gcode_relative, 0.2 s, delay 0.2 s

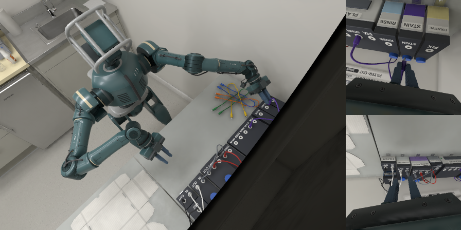R 505 -127 242, 55 15 -82, -27 96 0, 25. L 654 456 170, 80 -13 -59, 16 99 0, 11. Base. Camera 842 -210 1039, -50 27 -82, 69 70 -19

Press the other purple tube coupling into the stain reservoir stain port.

T2 G91 G1 X0.0 Y-0.2 Z-0.3 A0.0 B0.0 C0.0 S0.0
